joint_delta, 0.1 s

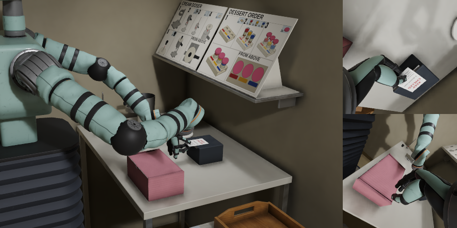R joints 37 54 -40 92 117 -80 -34, 444 -220 159, 0 0 -100, 10 100 0, 16, tips 12 25 104, 18 54 105, 3 54 105. L joints 76 3 -116 44 57 -43 -69, 623 8 77, 98 -3 -18, 18 0 98, 0, tips 13 -35 103, 18 -42 105, 4 -43 104. Torso joints 378. Base. Camera -151 -1417 765, 41 85 -33, 90 -44 1

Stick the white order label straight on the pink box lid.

R500500500501500500500499t500500500i500499500m500500500 L500500500501499499501501t503478488i498518491m500507497 B500500500
